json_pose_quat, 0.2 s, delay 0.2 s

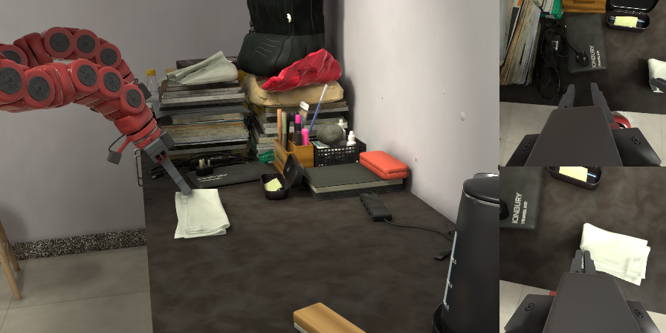R 493 26 52, 49 7 -87, 13 -99 0, 3. L 456 224 126, 49 7 -87, 15 -99 0, 31. Camera 415 -1273 474, 16 95 -28, 98 -18 -5
{"right": {"position": [0.493, 0.026, 0.052], "rotation": [0.017, -0.964, -0.064, -0.257], "gripper": 0.003}, "left": {"position": [0.456, 0.224, 0.126], "rotation": [0.020, -0.964, -0.072, -0.257], "gripper": 0.031}}

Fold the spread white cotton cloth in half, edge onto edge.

{"right": {"position": [0.487, 0.058, 0.025], "rotation": [0.021, -0.964, -0.064, -0.257], "gripper": 0.006}}
